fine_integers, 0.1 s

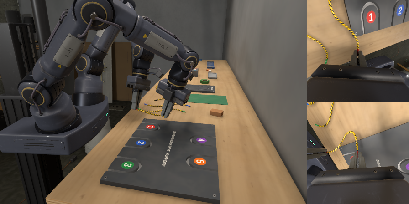R 462 -105 917, -29 15 -94, 85 -42 -33, 4. L 335 -36 917, -15 -30 -94, -41 -85 33, 4. Base. Camera 489 -828 1215, -9 94 -33, 100 9 -1
46203,-10543,91689,-24180,-14976,2529,399,33517,-3643,91690,27373,-6303,-1122,399,0,0,0

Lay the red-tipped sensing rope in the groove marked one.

45054,-11468,91577,-24732,-13167,2484,0,33331,-4359,91598,27119,-5887,-1127,0,7,-9,1
